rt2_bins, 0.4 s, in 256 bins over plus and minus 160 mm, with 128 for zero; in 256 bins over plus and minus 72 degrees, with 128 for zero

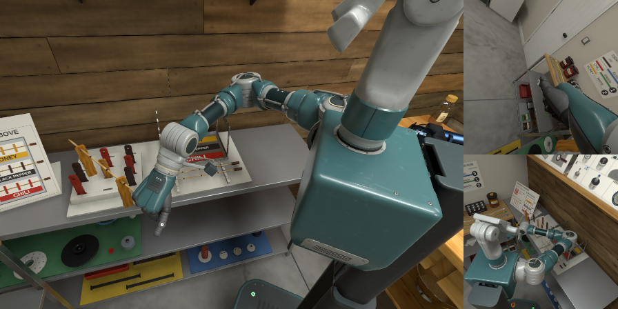R 430 90 193, 16 8 -98, 1 100 8, 0, tips 54 100 78, 23 47 56, 5 45 53, -12 42 47, -29 43 48. Base. Camera 146 370 760, 23 -71 -67, -93 -37 7

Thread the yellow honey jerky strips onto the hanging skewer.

0 93 45 121 121 129 150 255 128 128 128 128 128 128 128 128 128 128 128 128 128 128 128 128 128 128
